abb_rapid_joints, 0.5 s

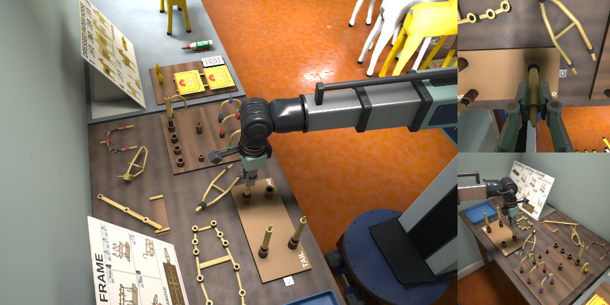R joints 14 82 91 91 0 -83 -13, 668 -150 130, 0 0 -100, 0 -100 0, 14. Torso joints 694. Base. Camera 884 317 884, -20 -59 -79, -96 29 3
MoveAbsJ [13.6,82.4,91.3,91.3,-0.1,-82.6,-13.5], vmax, fine, tool0;
g_MoveTo 13.6;
Set_torso [693.8];
Set_base [0.0,0.0,0.0];

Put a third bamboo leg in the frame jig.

MoveAbsJ [13.6,82.4,91.3,91.3,-0.1,-82.5,-13.5], vmax, fine, tool0;
g_MoveTo 29.2;
